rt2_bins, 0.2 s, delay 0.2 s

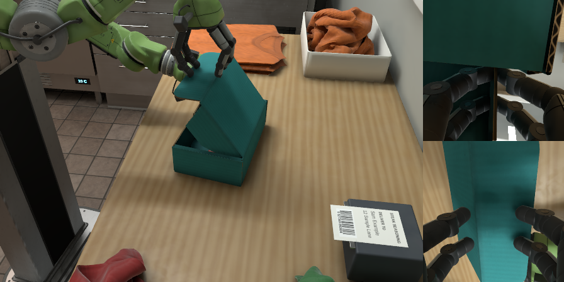R 484 -6 204, 15 0 -99, -99 3 -15, 45, tips 19 -31 146, 18 30 146, -18 30 146, -18 -30 147. L 523 97 106, 97 3 -23, -5 100 -8, 0, tips 18 7 145, 18 -5 145, -18 -8 146, -18 4 146. Base. Camera 709 -727 613, -22 75 -63, 96 28 0

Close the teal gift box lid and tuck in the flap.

0 128 128 128 128 128 128 166 128 128 128 128 128 128 128 128 128 128 128 128 128 128 129 128 128 127 255 128 128 128 128 128 128 128 128 128 128 128 128 128 128 128
